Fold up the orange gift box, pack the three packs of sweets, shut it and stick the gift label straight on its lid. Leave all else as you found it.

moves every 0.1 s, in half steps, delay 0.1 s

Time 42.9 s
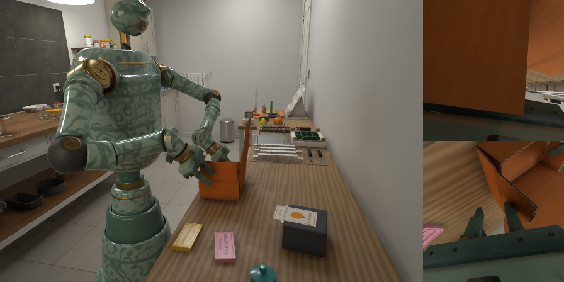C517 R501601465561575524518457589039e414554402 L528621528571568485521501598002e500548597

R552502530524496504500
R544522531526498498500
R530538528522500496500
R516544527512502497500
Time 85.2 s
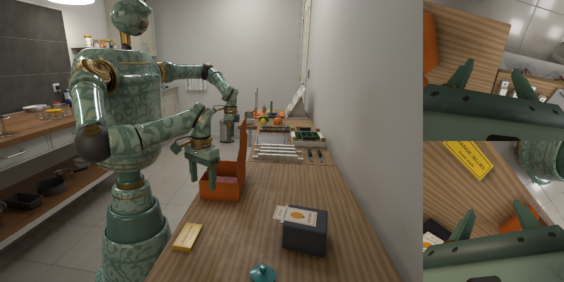C517 R492596438501600505424498565073e430548403 L522595574500600500521500598073e492514634

R468512392521438486500
R468512394523440486500
R481506429517458489500
R492502473
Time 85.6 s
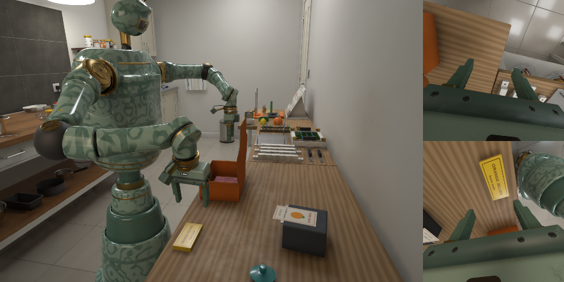C517 R485598415505597522404499526073e411544396 L522595574500600500521500598073e491514634

R500500498500496498500
R500500502
hold
hold
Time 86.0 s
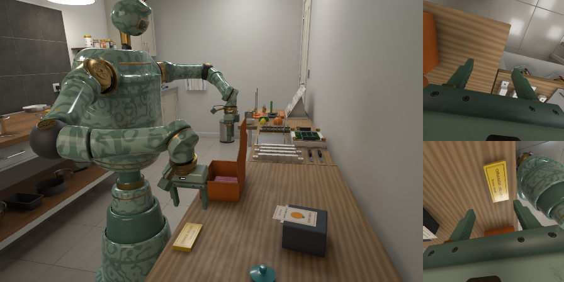C517 R485598414506597524403500523073e409543395 L522595575500600500521500598073e492514634

hold
R492534505
R486568507
R482582505500502500500
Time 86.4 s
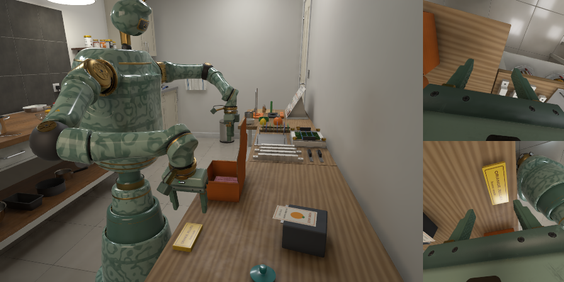C517 R484604414505597524403500522073e409544396 L522595574500600500521500598073e492514634

R484578505
R488566505e493536519
R492556503
R496546500
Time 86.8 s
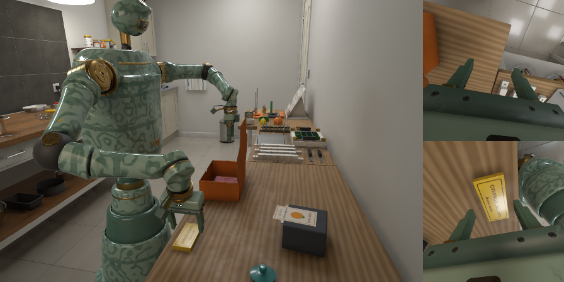C517 R481619415505597524403500523073e407551399 L522595574500600500521500598073e492514634

R498536500
R500522500
R500506500
hold
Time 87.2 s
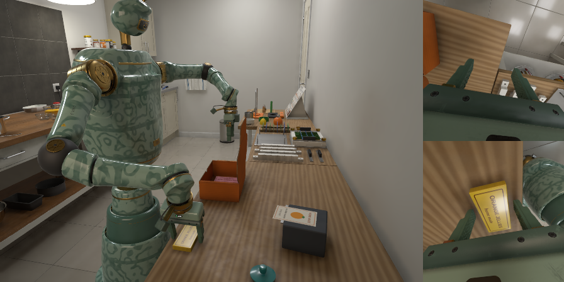C517 R481626415506597524403500523073e407555402 L522595574500600500521500598073e492514634

hold
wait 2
R500500500500502500497
hold
R498500500500500500497
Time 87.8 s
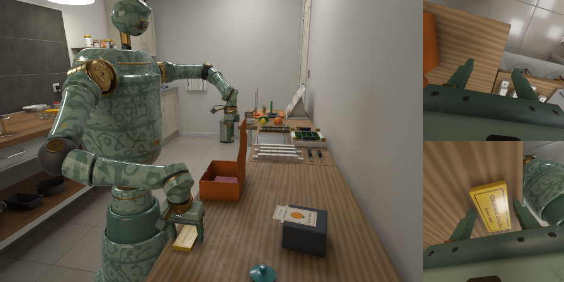C517 R481626415506597524403500524070e407555402 L522595574500600500521500598073e492514634

hold
R500498500500500500497
hold
R500498500500500500497
